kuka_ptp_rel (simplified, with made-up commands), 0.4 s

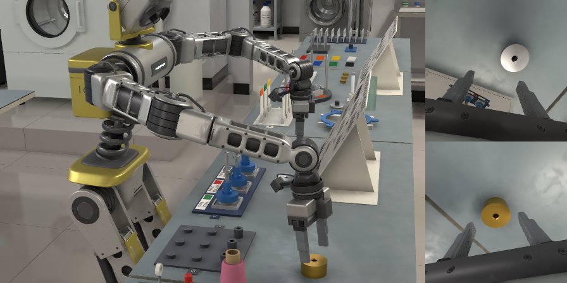R joints 88 41 -107 51 -83 68 -153, 593 -394 877, 13 -4 -99, 31 95 0, 76. L joints 82 63 -93 99 -95 81 -131, 441 323 887, 0 0 -100, -21 98 0, 76. Torso joints 413. Base. Camera 768 -1701 1567, -27 91 -32, 96 28 -2

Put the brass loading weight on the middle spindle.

R: PTP_REL {A1 -3.76, A2 -1.56, A3 0.31, A4 -2.98, A5 0.12, A6 -3.01, A7 -1.14}
